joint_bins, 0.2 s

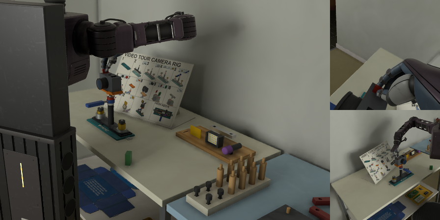R joints 97 39 -105 117 99 -38 17, 396 23 255, -28 16 -95, 47 88 1, 0, tips 14 34 104, 21 44 105, 5 44 104, -9 36 47, -18 35 43. Torso joints 674. Base. Camera -939 -761 636, 88 33 -34, 37 -93 3

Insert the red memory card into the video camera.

128 128 128 128 128 128 128 0 128 128 128 128 128 128 128 128 128 128 128 128 128 128 128 128 128 128 128
